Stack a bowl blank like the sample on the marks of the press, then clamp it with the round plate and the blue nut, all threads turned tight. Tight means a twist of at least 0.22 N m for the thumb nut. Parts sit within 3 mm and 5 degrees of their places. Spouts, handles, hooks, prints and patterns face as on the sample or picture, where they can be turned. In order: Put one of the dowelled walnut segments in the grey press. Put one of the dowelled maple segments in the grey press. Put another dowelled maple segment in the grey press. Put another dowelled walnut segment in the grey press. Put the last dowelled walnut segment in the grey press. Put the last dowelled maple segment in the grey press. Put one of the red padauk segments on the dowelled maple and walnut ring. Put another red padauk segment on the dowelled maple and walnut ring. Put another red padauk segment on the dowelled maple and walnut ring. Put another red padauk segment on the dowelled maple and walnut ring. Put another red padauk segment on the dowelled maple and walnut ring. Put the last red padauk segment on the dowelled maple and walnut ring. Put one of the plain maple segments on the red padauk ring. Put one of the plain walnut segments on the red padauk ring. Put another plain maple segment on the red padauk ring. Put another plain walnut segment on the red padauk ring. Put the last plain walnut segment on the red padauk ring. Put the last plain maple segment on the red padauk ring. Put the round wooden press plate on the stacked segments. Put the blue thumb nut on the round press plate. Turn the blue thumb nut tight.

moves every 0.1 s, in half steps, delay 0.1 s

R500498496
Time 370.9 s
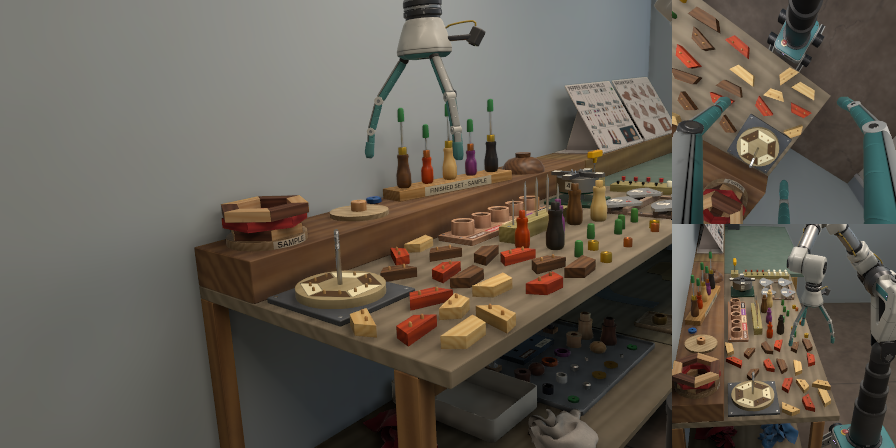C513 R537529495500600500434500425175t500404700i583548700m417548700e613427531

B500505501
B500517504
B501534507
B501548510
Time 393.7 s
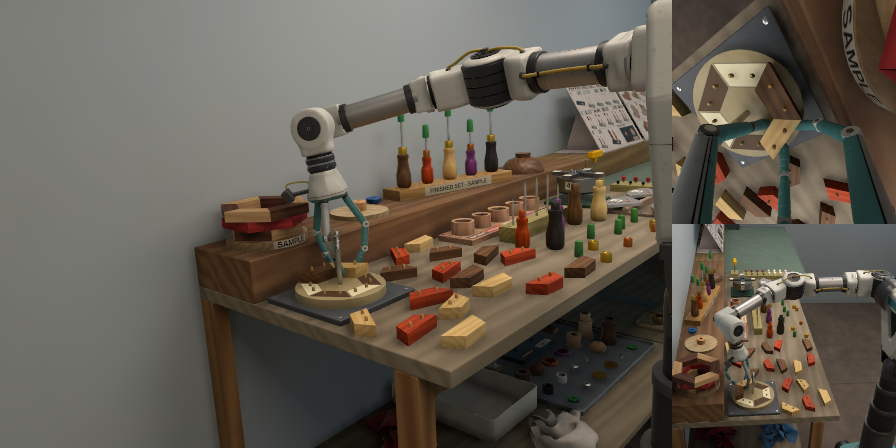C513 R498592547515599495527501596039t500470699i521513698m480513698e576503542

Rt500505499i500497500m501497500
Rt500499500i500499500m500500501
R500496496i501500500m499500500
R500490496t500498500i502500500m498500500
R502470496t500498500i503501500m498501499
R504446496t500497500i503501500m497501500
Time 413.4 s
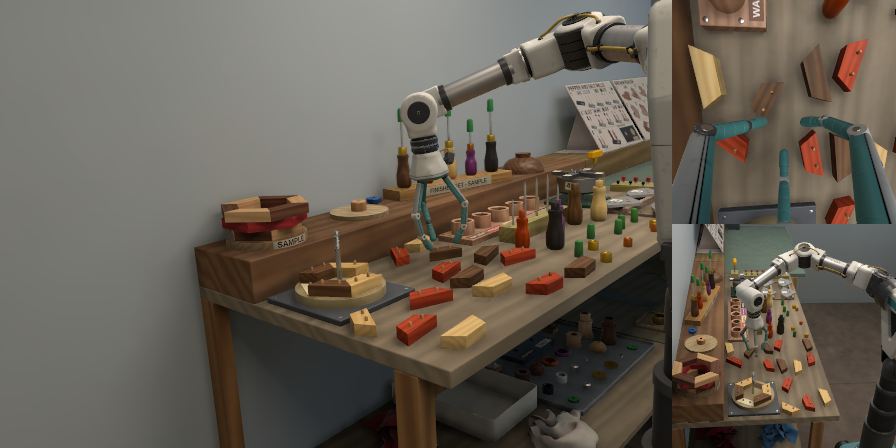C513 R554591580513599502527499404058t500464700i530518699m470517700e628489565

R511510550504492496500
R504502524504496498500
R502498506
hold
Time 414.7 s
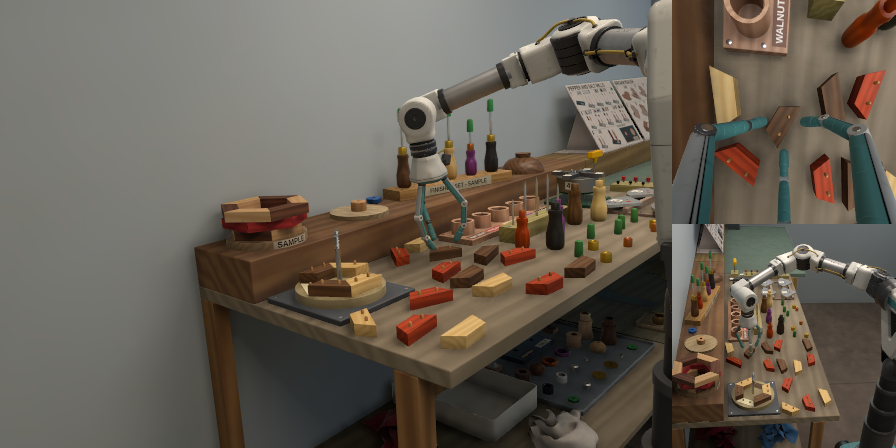C513 R555592587515599505531500405058t500464700i530518699m470517700e626490565

R502540498
R502540498
R500526498
hold
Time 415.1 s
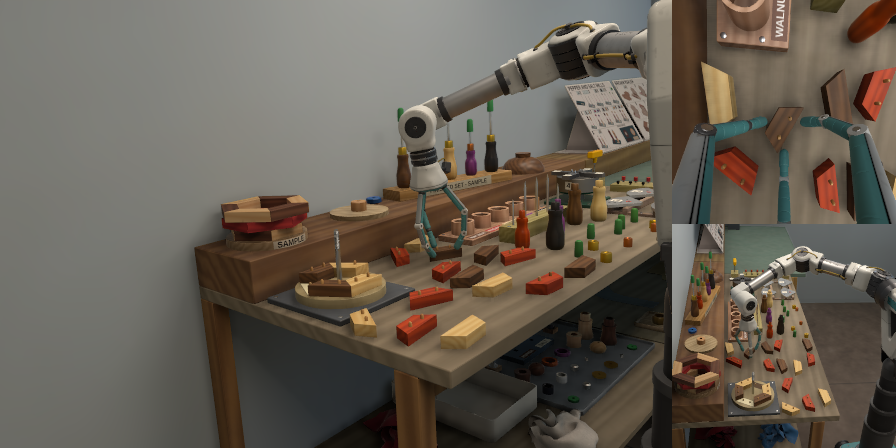C513 R555598587515599505531500405058t500464700i530518699m470517700e625493565

R500502496
hold
hold
Rt500505500i496498500m505497500
hold
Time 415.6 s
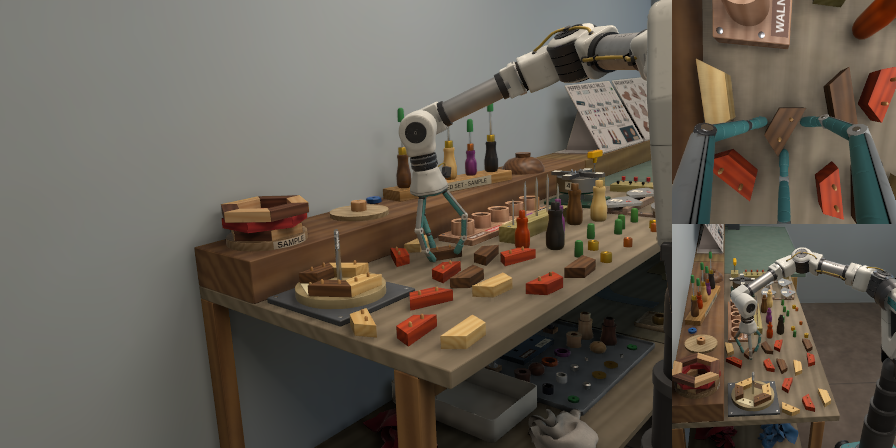C513 R555599587515599505531500405057t500464700i530518699m470517700e625493565

Rt500506500i496498500m505497500
Rt500506500i496498500m505497500
Rt500506500i496497500m505497500
Rt500500499i496497500m500500499
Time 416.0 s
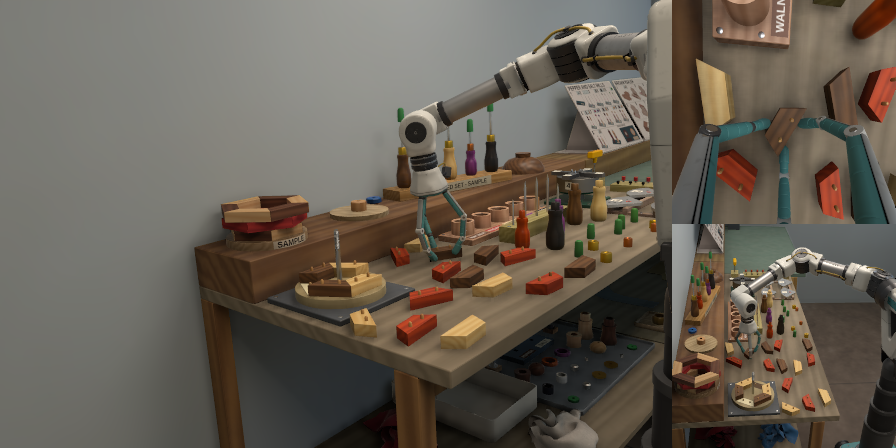C513 R555599587515599505531500405045t500471700i525516699m476514700e625493565

Ri496497500m499500499
Ri496497500
Ri500499500
Rt500505499i496496498m505496499
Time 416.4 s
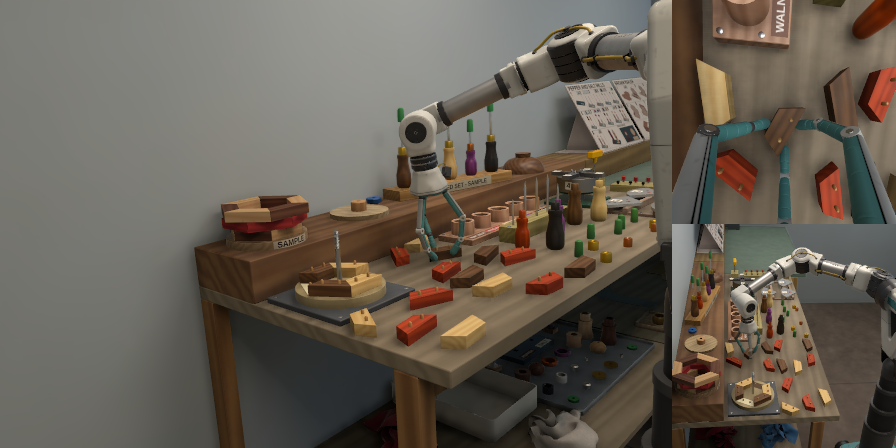C513 R555599587515599505531500405044t500469699i522514700m476515699e625493565

Rt500509498i492494497m510493498
Rm509494498
Rt500509498m505495498
Ri497494499m501495499
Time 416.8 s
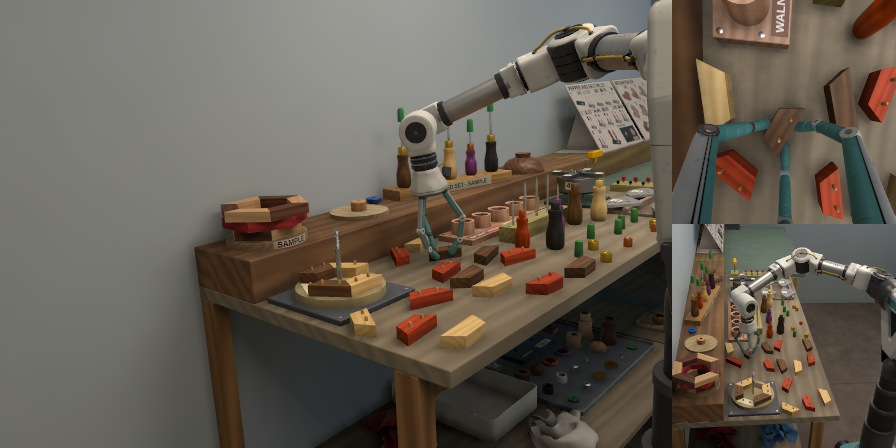C513 R555600587515599505531500405036t500470699i517513698m482513698e625493565

R500494498t500508499i498493499
R500492498i495494499m504495499
R500480496
R498466494500498500500
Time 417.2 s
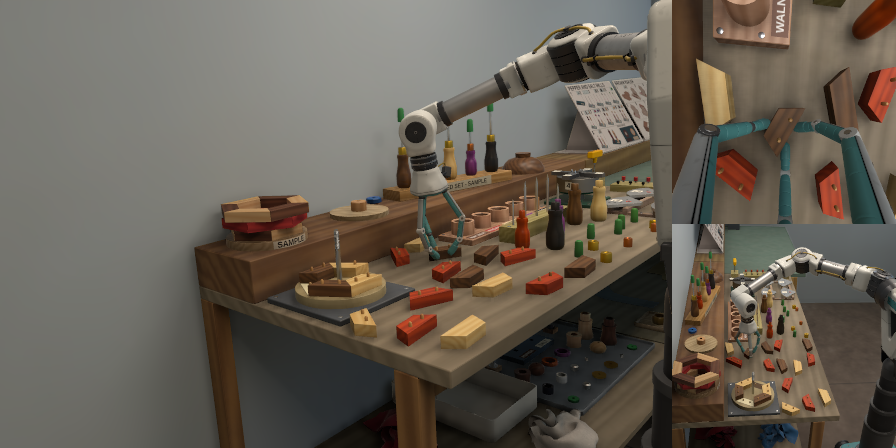C513 R555599587515599505531500405036t500470699i517512699m483513698e625493565

R488454476500486500500
R467452451500464500500e484472494
R445454423500442500500
R428458401500426500500
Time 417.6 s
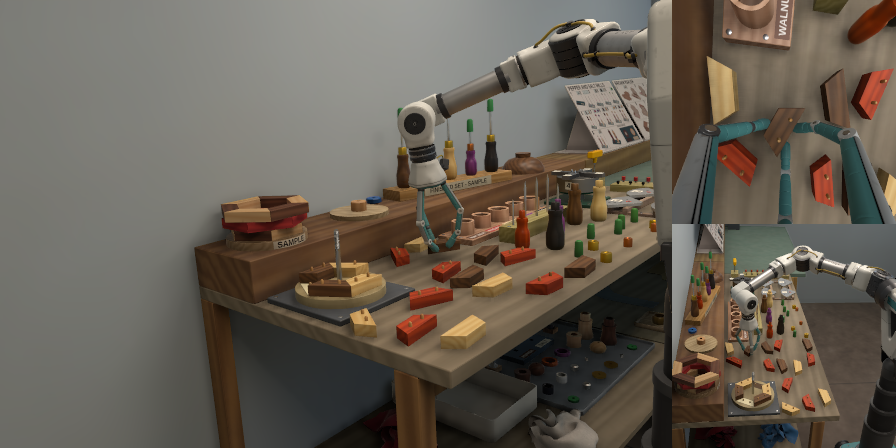C513 R552593583514599506541500409035t500470699i516512699m483513698e624488564

R422462391500416500500
R420466385500412500500
R420466385500412500500
R418466385500412500500
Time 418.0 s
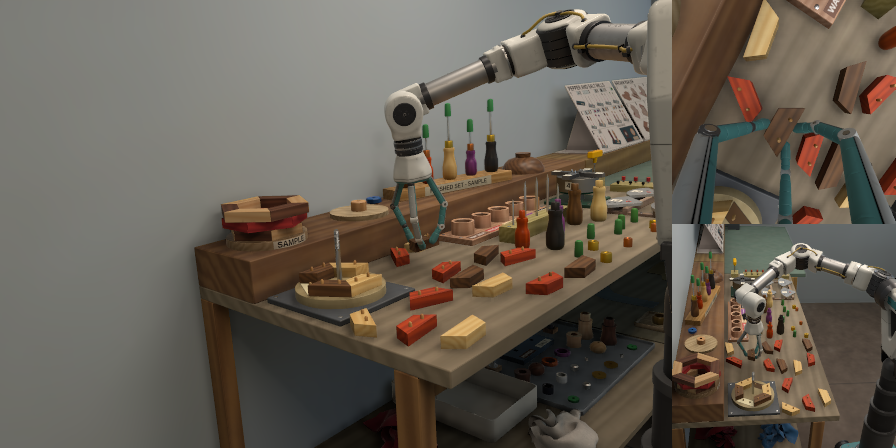C513 R537587564509599513581500442035t500470699i516512699m483513698e615485562

R418466385500412500500e434480475
R420468385500412500500e434482473
R422474389500414502500e433486471
R428486397500420502500
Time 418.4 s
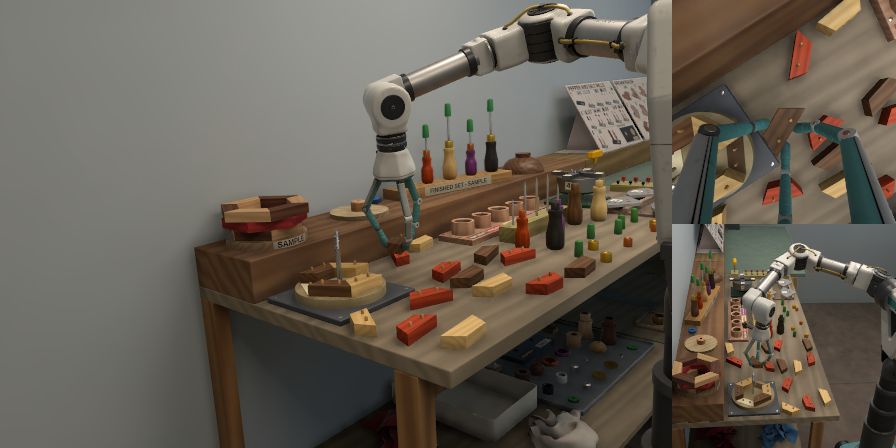C513 R523582546502599516599500488035t500470699i516512699m483512698e603481557

R438500413500432500500
R453512433500446500500
R467514453498464500500
R484510474498480502500
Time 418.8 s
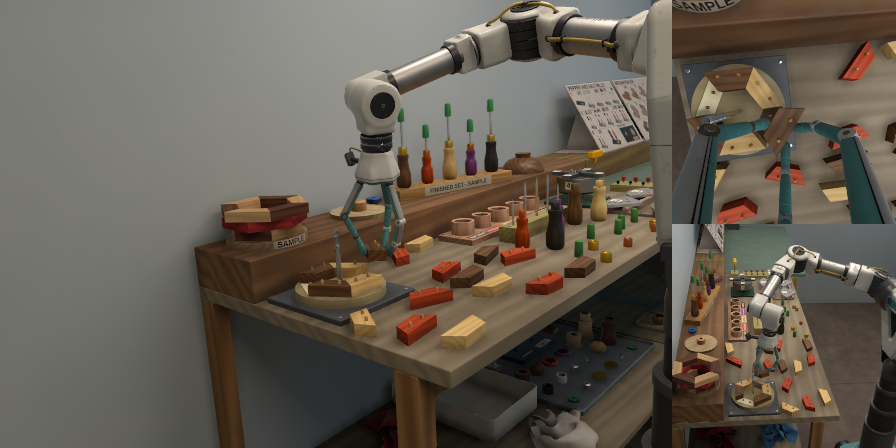C513 R515582535497599516598500519035t500470699i516512699m483512698e595482554

hold
hold
hold
R498510498504500500500
